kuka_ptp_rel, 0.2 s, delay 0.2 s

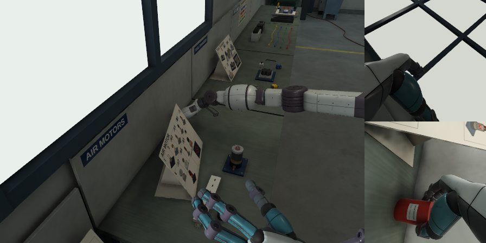R joints 85 30 -76 28 117 -24 -108, 1057 -463 81, 65 -39 -65, 51 86 0, 59, tips 22 19 153, 34 98 154, 9 97 154. L joints 31 26 37 134 49 -49 70, 570 455 601, 79 -59 17, -50 -77 -39, 119, tips 21 14 152, 30 -130 154, 6 -130 154. Torso joints 531. Base. Camera 524 792 1003, 32 -75 -58, -93 -37 -2

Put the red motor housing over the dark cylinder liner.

R: PTP_REL {A1 3.04, A2 5.05, A3 -5.22, A4 9.30, A5 -1.68, A6 0.40, A7 6.62}
R: GRIP(43.7)
